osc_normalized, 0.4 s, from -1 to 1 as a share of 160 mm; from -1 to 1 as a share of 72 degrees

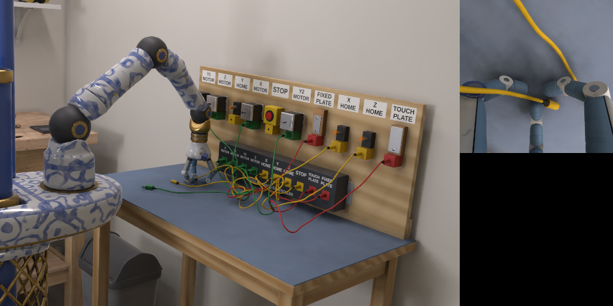R 577 68 8, 0 0 -100, -56 83 0, 24, tips 0 -22 132, 17 9 133, -16 9 133. Base. Camera -685 -1463 582, 66 72 -23, 74 -66 7

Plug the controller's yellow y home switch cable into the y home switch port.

[0.000, 0.001, 0.017, 0.000, 0.000, 0.000, 0.69, 0.000, 0.017, 0.004, 0.000, 0.000, 0.000, 0.000, 0.000, 0.000, 0.000, 0.000, 0.000]
